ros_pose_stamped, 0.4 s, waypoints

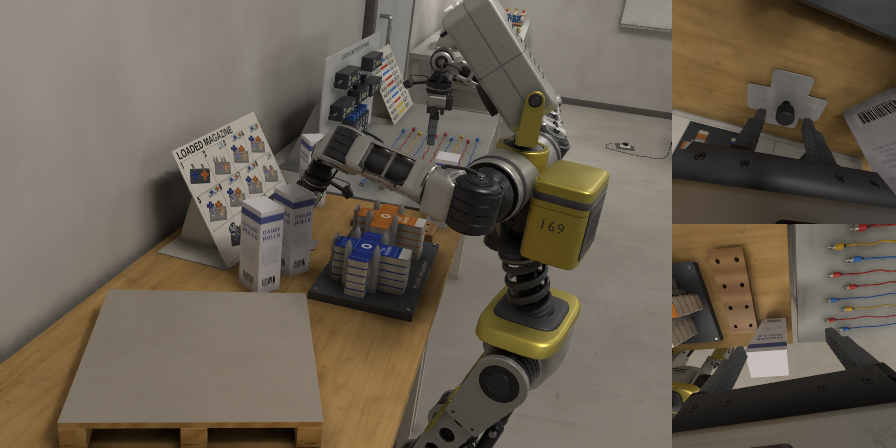R 410 -429 243, 0 0 -100, 40 -92 0, 110. L 567 -25 48, 24 8 -97, -32 95 0, 51. Base. Camera -298 1323 771, 45 -80 -40, -85 -52 9
right_pose: {position: {x: 0.4098, y: -0.4291, z: 0.2432}, orientation: {x: 0.979, y: 0.206, z: 0.000, w: 0.000}}
right_gripper: {position: 0.1097}
left_pose: {position: {x: 0.5673, y: -0.0247, z: 0.0475}, orientation: {x: -0.162, y: 0.978, z: 0.022, w: 0.128}}
left_gripper: {position: 0.0505}
base: {forward: 0.0000, left: 0.0000, turn_left: 0.000}

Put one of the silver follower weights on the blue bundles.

left_pose: {position: {x: 0.5673, y: -0.0248, z: 0.0275}, orientation: {x: -0.162, y: 0.978, z: 0.022, w: 0.129}}
